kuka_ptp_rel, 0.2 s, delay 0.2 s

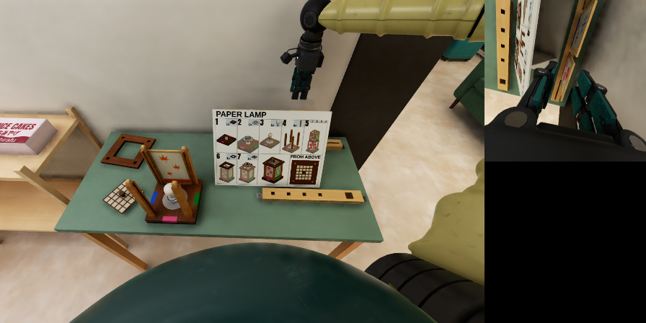R joints 128 57 49 104 -72 -79 -36, 719 -385 303, -1 1 -100, 96 -29 -1, 34. Torso joints 664. Base. Head -15 52. Camera 123 -20 746, 60 -16 -78, -25 -97 0

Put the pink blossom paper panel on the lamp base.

PTP_REL {A1 -1.30, A2 0.51, A3 -0.96, A4 -0.68, A5 -0.99, A6 1.64, A7 -1.12}
